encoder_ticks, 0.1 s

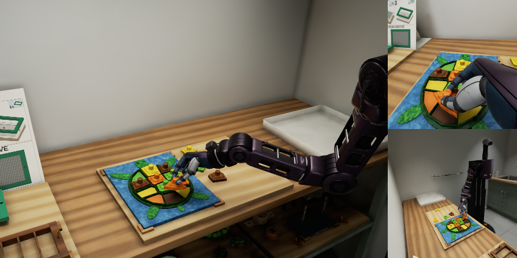R joints -10 15 31 108 6 -52 74, 426 -442 95, 70 13 -70, 18 -98 -1, 5, tips 13 27 105, 13 51 105, 5 37 58, -9 35 52, -18 34 47. Torso joints 769. Base. Camera 684 374 679, -31 -84 -45, -94 33 4
1939,2220,2398,3277,2113,1454,2895,5,13,27,105,13,51,105,5,37,58,-9,35,52,-18,34,47,769,0,0,2048

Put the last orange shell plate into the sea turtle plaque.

2016,2170,2368,3248,1934,1409,3000,0,13,33,103,14,45,104,5,37,58,-9,35,52,-18,34,47,769,0,0,2048
